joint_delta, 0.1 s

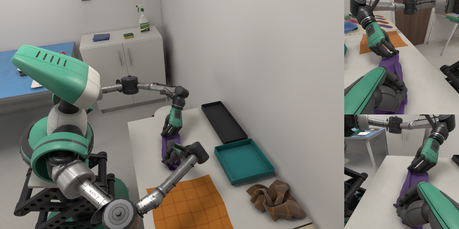R joints 96 57 -73 92 129 -88 -31, 476 -174 43, -57 8 -82, 19 98 -4, 0, tips 15 45 122, 21 55 125, 4 55 124, -13 51 122, -27 53 109. L joints 99 25 -73 74 121 -91 -28, 502 10 44, -56 8 -82, 3 100 8, 0, tips 15 -49 120, 22 -57 126, 4 -52 123, -13 -51 122, -27 -52 110. Torso joints 87. Base. Camera 391 -791 802, 15 77 -63, 97 -24 -5

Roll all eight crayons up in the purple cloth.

R499503501504499502500500t501506498i499494498m500499499r500500500l500500500 L499502500503500501501500t503485492i498515494m500503498l500500500
